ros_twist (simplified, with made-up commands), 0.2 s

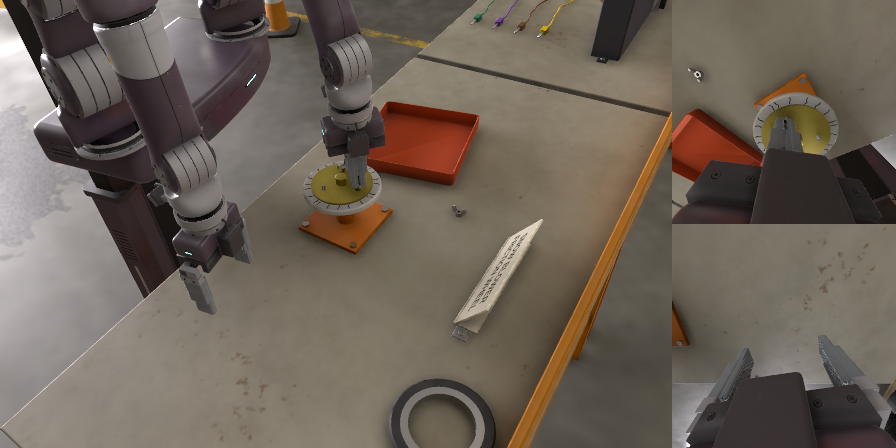R 292 -294 115, 0 0 -100, 0 -100 0, 94. L 395 -19 123, 1 1 -100, -81 -59 -1, 3. Base. Camera 724 -712 750, -35 63 -69, 91 40 -9

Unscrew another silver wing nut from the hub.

right_twist: {linear: {x: 0.000, y: 0.000, z: 0.000}, angular: {x: 0.00, y: 0.00, z: 0.00}}
right_gripper: {position: 0.094}
left_twist: {linear: {x: 0.000, y: 0.000, z: 0.000}, angular: {x: -0.01, y: -0.02, z: 1.83}}
left_gripper: {position: 0.000}
cmd_vel: {linear: {x: 0.000, y: 0.000}, angular: {z: 0.00}}
